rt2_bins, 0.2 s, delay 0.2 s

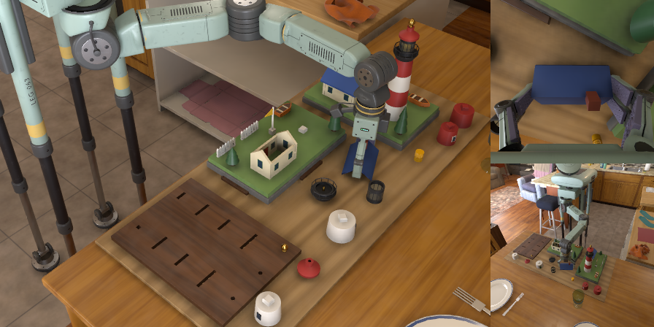R 806 289 24, 0 0 -100, -40 92 0, 107. Base. Camera 1314 -698 996, -49 55 -68, 75 66 0

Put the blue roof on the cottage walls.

0 127 127 143 128 128 154 37 128 128 128
